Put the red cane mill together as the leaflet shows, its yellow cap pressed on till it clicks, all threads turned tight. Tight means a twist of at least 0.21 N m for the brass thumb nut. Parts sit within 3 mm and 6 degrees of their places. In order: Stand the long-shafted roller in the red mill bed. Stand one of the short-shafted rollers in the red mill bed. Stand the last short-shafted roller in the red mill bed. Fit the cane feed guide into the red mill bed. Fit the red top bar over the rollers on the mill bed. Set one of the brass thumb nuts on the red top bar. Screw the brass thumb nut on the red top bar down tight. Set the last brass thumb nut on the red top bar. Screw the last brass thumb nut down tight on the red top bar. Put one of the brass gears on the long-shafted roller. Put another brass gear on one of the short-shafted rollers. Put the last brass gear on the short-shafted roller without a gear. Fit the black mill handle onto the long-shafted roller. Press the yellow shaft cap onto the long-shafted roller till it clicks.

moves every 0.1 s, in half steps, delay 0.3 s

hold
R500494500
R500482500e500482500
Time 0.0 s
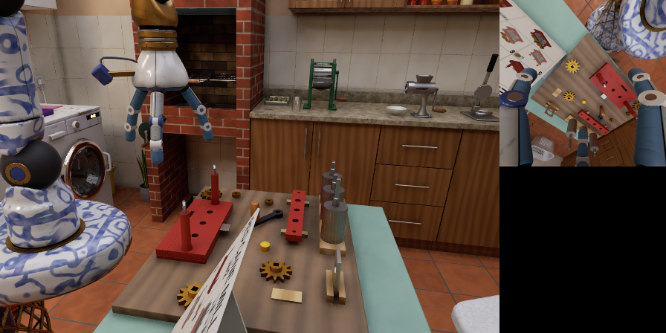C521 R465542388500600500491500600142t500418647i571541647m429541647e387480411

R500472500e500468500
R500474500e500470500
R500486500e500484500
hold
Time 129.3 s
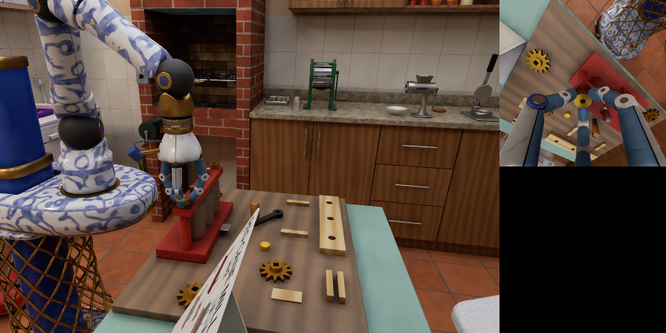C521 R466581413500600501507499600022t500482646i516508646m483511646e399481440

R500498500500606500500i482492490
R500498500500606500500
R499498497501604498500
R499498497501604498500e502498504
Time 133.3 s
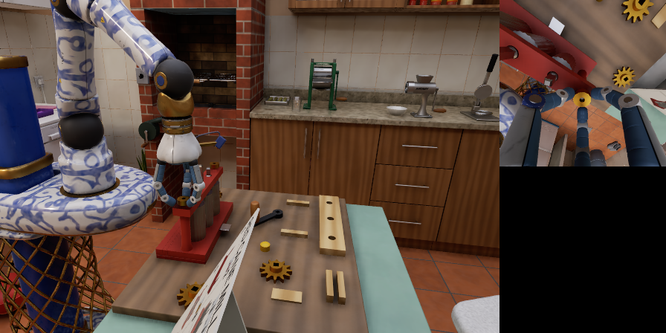C521 R466581413501600500502500400030t500477646i519512646m479511647e404479450

R500500500499394502500
R500500500499394502500e492502487
R500498500500394500500
R500498500498394499500
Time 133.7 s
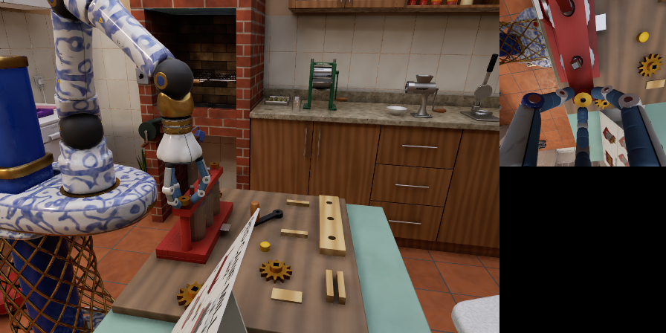C521 R466581413501600501573500432031t500477646i520512646m479512647e403479448

R502500501498394499500
R500500500500394500500
R499500497500392500500
R500500500500392500500e490504483
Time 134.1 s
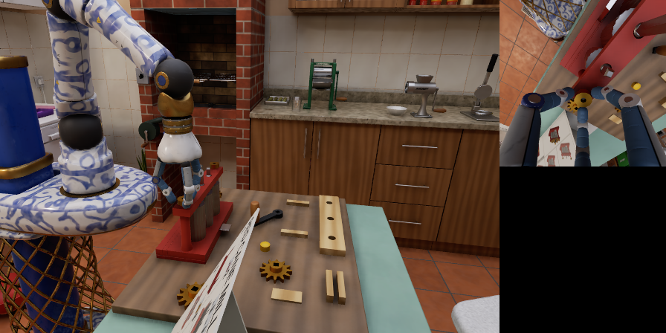C521 R466581413501600500600499506031t500476646i520512646m479512647e402479446

R500500500500394500500
R500500500498394499500
R500500500498394499500
R500500500497394501500
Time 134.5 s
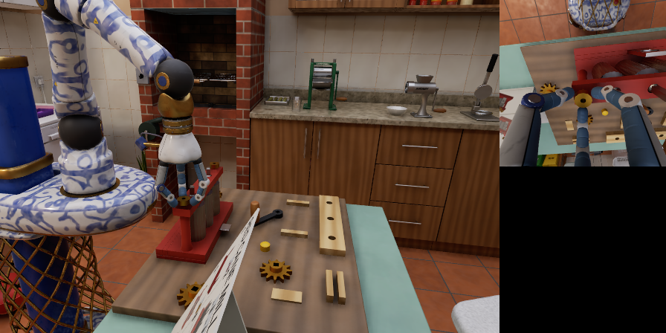C521 R466581413501600501564499577031t500476646i521512646m479512647e400480443

R500500500499394502500e487506477
R499500502500394500500
R498500499500402500500
R500500500498438499500
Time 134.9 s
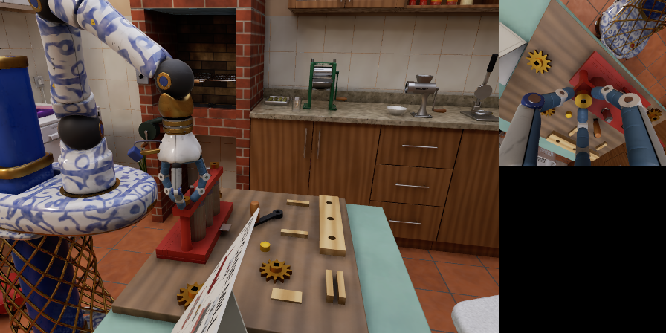C521 R466581413501600500489500599031t500476646i521512646m479512647e399481440

hold
R500498500500498500500
hold
R500500500
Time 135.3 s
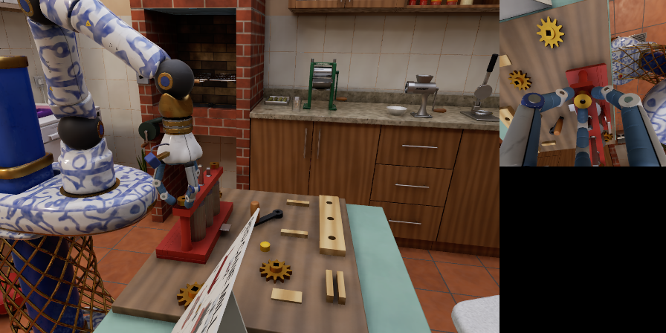C521 R466581413501600500436501577031t500476646i521512646m479512647e396482436

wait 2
R500502500
hold
R500502500
hold
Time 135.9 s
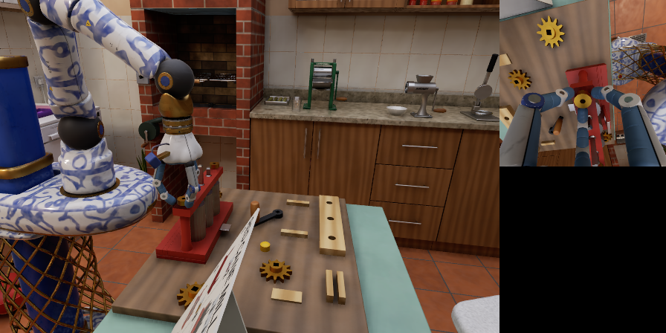C521 R466581413501600500436500577031t500476646i521512646m479512647e396482436

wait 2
Rt500504500i496498500m504498500
R499498502500506500500
R499498502500516500500i496498500m504498500
R500500500500532500500t500504500i496498500m500500499
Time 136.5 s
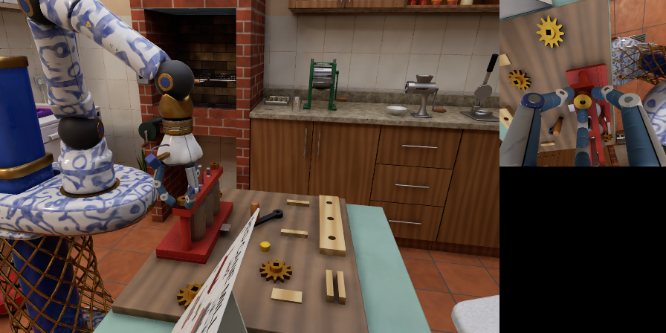C521 R466581413501600500436500577031t500477646i520512646m479512647e396482435

R500500500500562500500t500499500i496498500m500500499
R500500500500590500500t500502499i496498498m505496498
R500500500503604499500t500508496i490494494m513491494
R500500500503606499500t500514493i483492490m519488490
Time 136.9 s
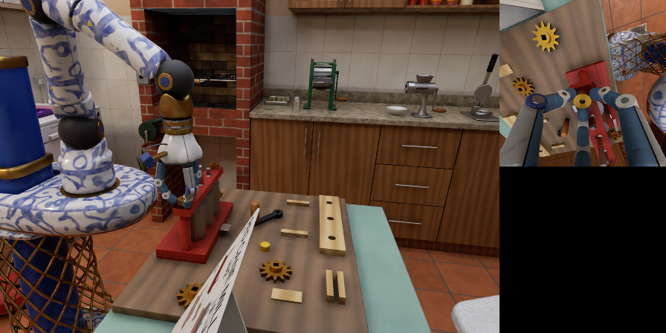C521 R466581413501600500453500588024t500480647i517510647m482511647e397482437

R501498498500606500500t500515493i481492489m518488490
R500498500500606500500
R500498500502604501500
R500498500502604501500t500513494m517487490e505498506
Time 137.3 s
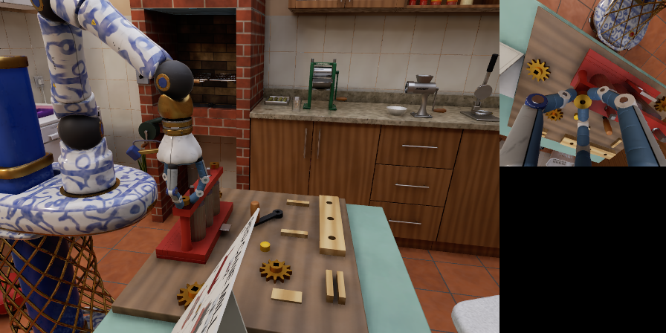C521 R466581413501600501528499596021t500481645i516507646m484510646e399480441

R501498498500606500500i480494490
R501498498500606500500
R501498498500606500500
R501498498502606501500
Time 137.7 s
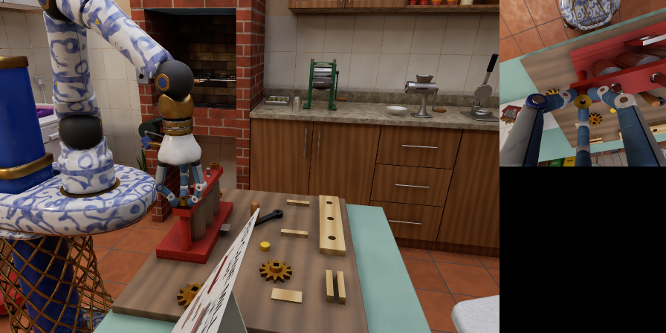C521 R466582413501600501588499547021t500482645i516507646m484511646e401480444

R498498499503606499500
R499498497501606498500i480495489m516486490
R499498497500606500500
R498498499500606500500
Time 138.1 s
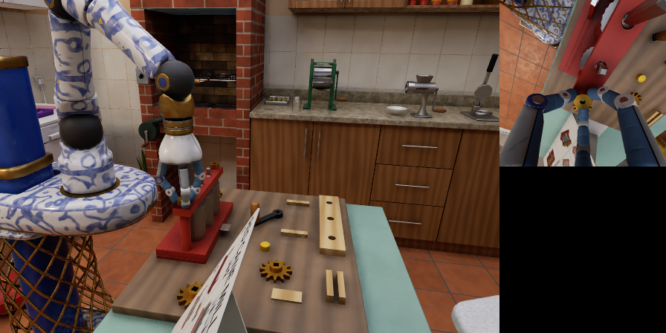C521 R466582413501600501595500469021t500482646i516507646m484510646e403479447

R498498499502606501500
R498498499502606501500
R498498499500604500500
R498498499500604500500e498500503
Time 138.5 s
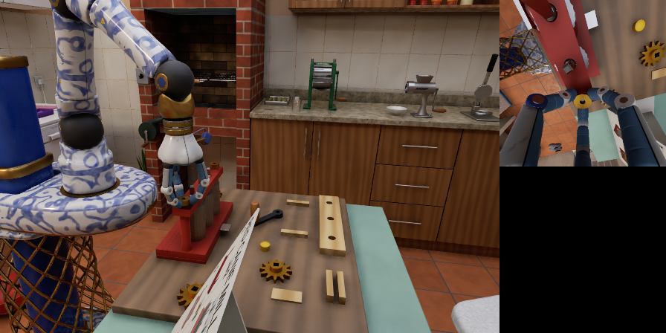C521 R466582413501600500544500410021t500481646i516508646m484510646e404479449

R498498499501606498500
R498498499501606498500i480495490
R497498501502606501500
R497498501502606501500
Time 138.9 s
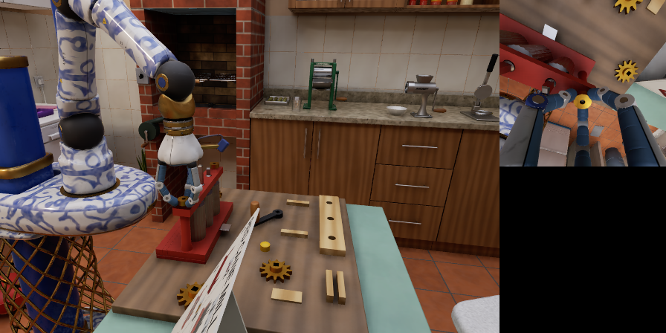C521 R466582413501600500466501406021t500481646i516508646m484509646e405479450

R497498501500606500500
R499498502500606500500
R499498502500606500500
R499498502500598500500
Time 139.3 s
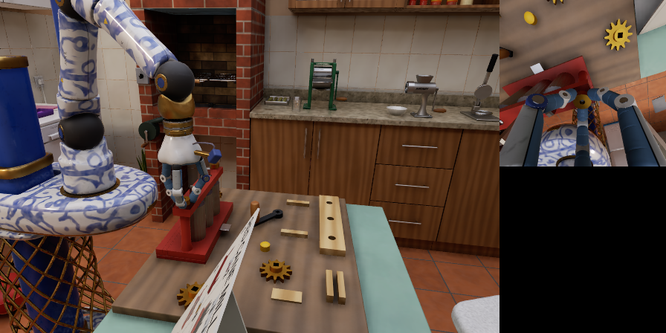C521 R466582413501600501409501459021t500481646i515508646m483509646e406479451

R499498502500560500500
R500498500500520500500
Rt500512495i483498492m514488492
R499498502500500500500t500509496i485499494m511489494
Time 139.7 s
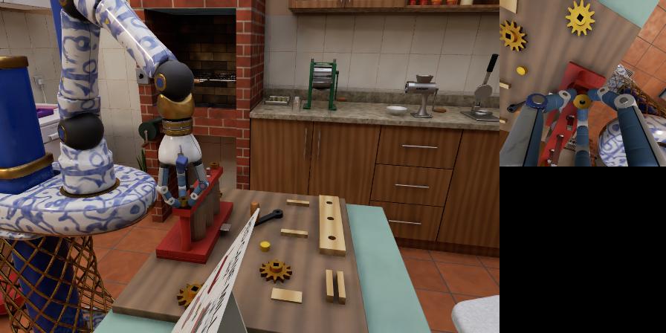C521 R466582413501600500405501531021t500481646i515508646m483509646e407479453

Rt500507497i490498495m509492495
R499498502500490500500t500503499i497499499m504498499
R501498503500474500500t500500499i501499500m501501500
R501498503500442500500t500499500i501500500m500502500
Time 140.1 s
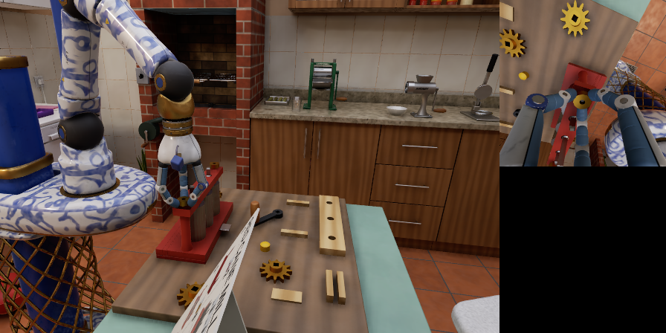C521 R466582413501600500406501535021t500481646i515509646m482508647e407479453

R500498500500410500500t500499499i501500499m499502499
R499500497498396499500t500498500i501499499m498502499
R500500500498394499500e491500489
R500500500497394501500i501499499m499501500
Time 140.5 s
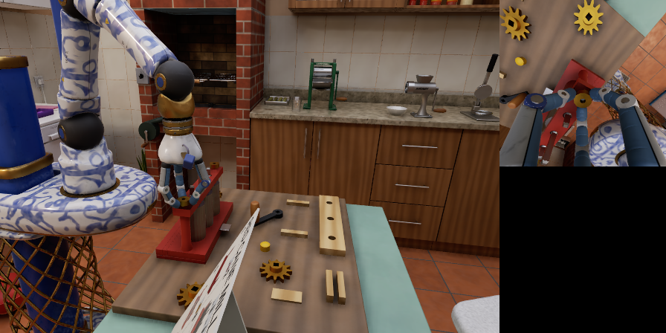C521 R466581413501600501400501503025t500479646i517511647m482509647e407479453

R498500499500394500500i501500500
R500500500500394500500i502501500m499501500
R500500500500394500500
R500500500500392500500
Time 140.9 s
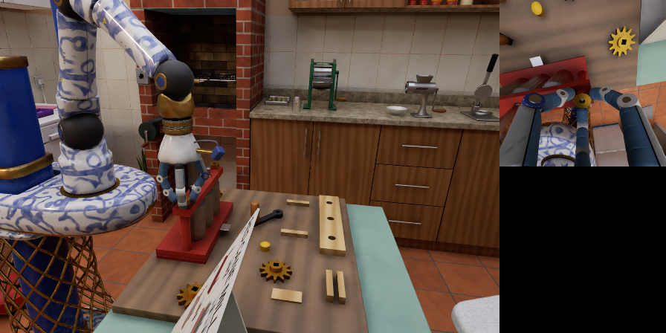C521 R466582413501600500428501430028t500478646i518510646m480511646e405479451

R500500500498394499500
R500500500498394499500t500499501i501501501
R500498500500394500500m500500501
R500500500499394502500e493502485
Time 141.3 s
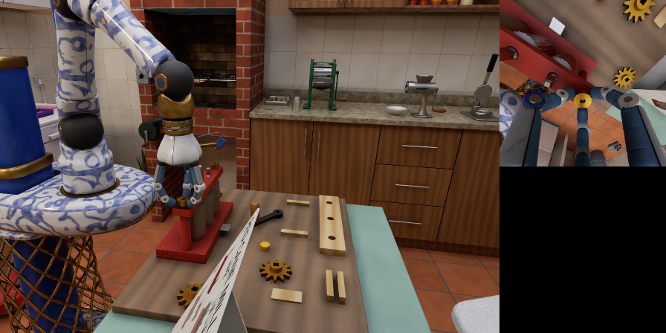C521 R466582413501600501502501400030t500478646i520511646m479512646e405479450

R500500500497394501500t500499500
R500500500500392500500
R500500500500392500500
R501500498500394500500
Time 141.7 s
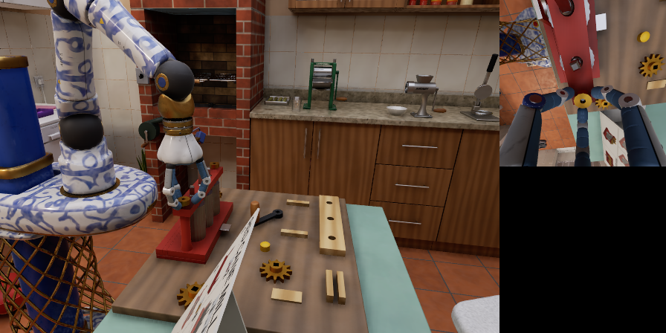C521 R466582413501600500573500432032t500477647i521512647m479512647e404479448

R500498500500394500500
R500498500498394499500
R500500500498394499500
R500500500500394500500e491504482
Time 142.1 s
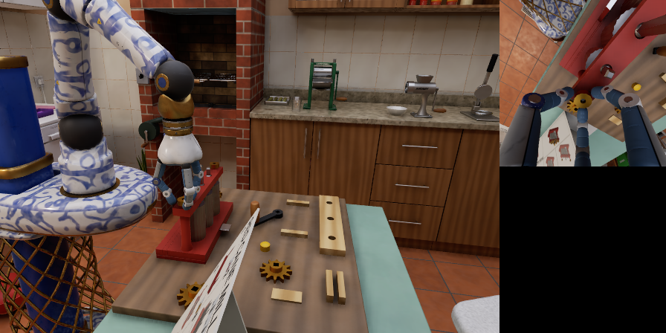C521 R466582413501600501600499506032t500476647i521512647m479512647e402479446

R500500500499394502500
R500500500497394501500
R499500502498394499500
R500500500500394500500
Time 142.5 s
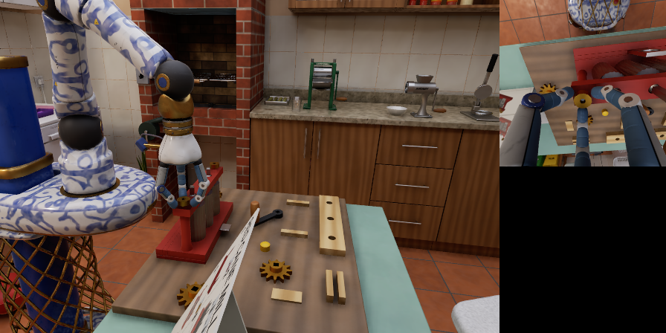C521 R466581413501600501564499577032t500476647i521512647m479512647e401480443

R500500500500392500500e487508474
R500500500500392500500
R498500499500402500500
R500500500498440499500
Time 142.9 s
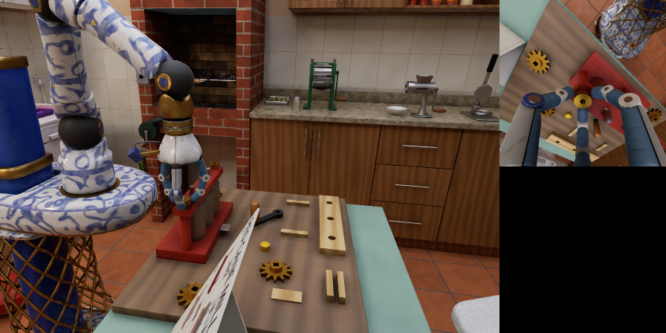C521 R466581413501600500489500599032t500476647i521512647m479512647e399481440

R500500500498478499500
hold
hold
R500498500500504500500t500503500i497499500m503498500
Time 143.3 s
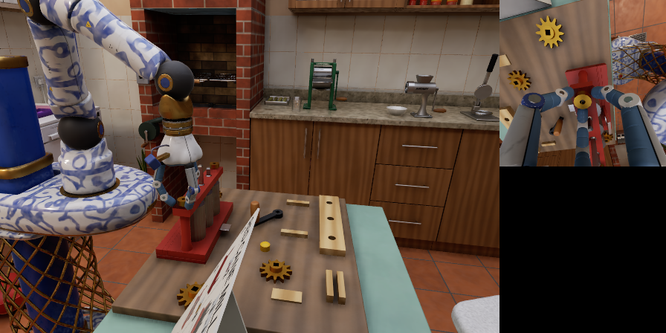C521 R466582413501600500436501577032t500476647i521512647m479512647e396482435

R502498501500508500500t500505500i495498500m505497500
R502500501502516501500t500505500m505497500
R500500500502532501500t500505500i495497500m506497500
R500500500500564500500t500501499i498499499m503499498
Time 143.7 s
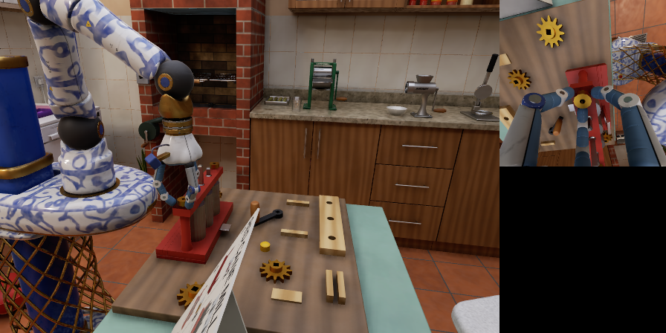C521 R466581413501600500437501578029t500477647i520511647m480511647e396482436

R500500500500594500500t500510495i486492493m514492492
R500500500500608500500t500519489i475487484m524485483
R498498499500610500500t500525485i469483477m530482477
R498498499500610500500t500524486m529483478
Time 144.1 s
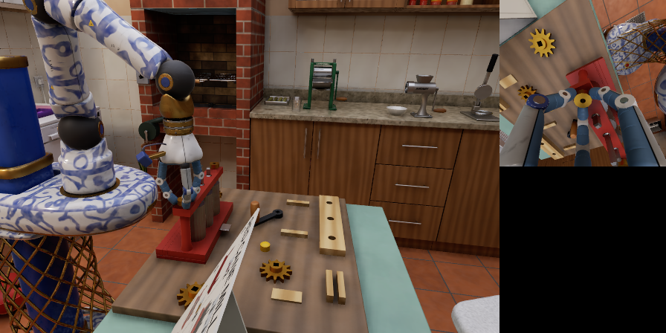C521 R466581413501600500469500595024t500480647i517509647m483510647e397481438

R500498500503610499500
R499496502503610499500t500523488
R499496502500610500500
R499496502500610500500
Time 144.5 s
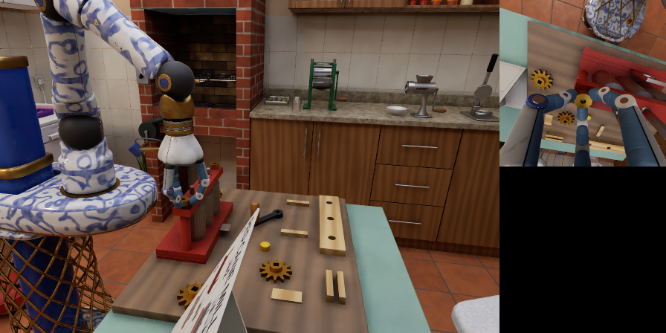C521 R466582413501600500550499587020t500482645i516509646m484508646e400480442

R500496500502610501500e504498505
R500498500502610501500
R502498501500610500500
R501496503500612500500
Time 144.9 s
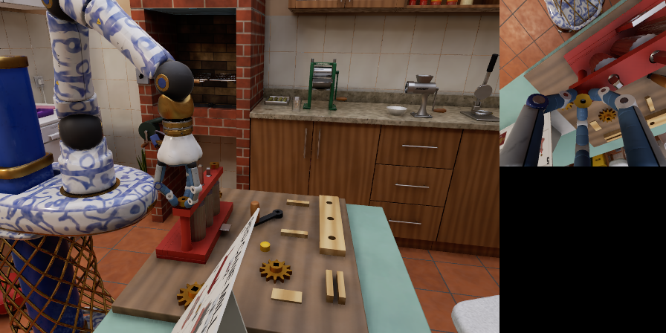C521 R466582413501600500598499521020t500482646i516509646m484508646e402479446

R502496501501612498500
R502496501501610498500
R502496501500606500500t500523487m530485479
R502496501500592500500
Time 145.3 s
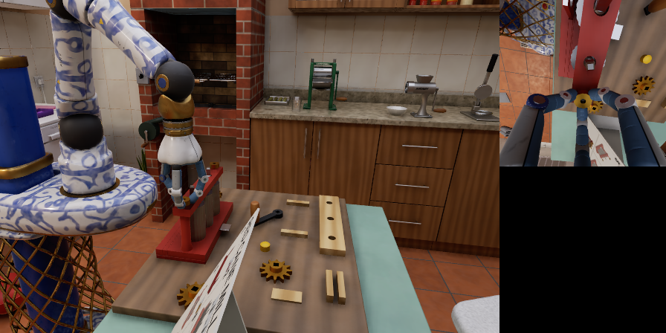C521 R466582413501600500581500441020t500482646i516509646m484508646e403479447

R502496501500576500500
R502496501500568500500
R501496498501566498500
R501496498501564498500
